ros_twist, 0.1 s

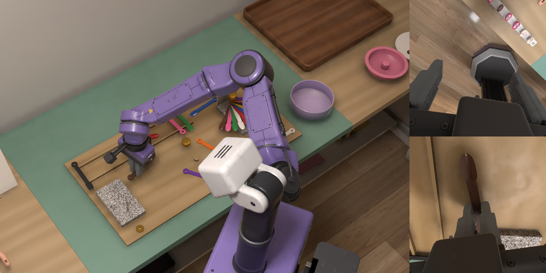R 472 -340 44, 1 0 -100, -96 28 0, 11. L 520 265 326, 0 0 -100, 0 -100 0, 94. Base. Camera -49 624 1655, 19 -57 -80, -93 -37 4

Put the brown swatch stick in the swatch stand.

right_twist: {linear: {x: -0.032, y: 0.148, z: 0.072}, angular: {x: 0.00, y: -0.02, z: 1.83}}
right_gripper: {position: 0.000}
left_twist: {linear: {x: 0.000, y: 0.000, z: 0.000}, angular: {x: 0.00, y: 0.00, z: 0.00}}
left_gripper: {position: 0.094}
cmd_vel: {linear: {x: 0.000, y: 0.000}, angular: {z: 0.00}}
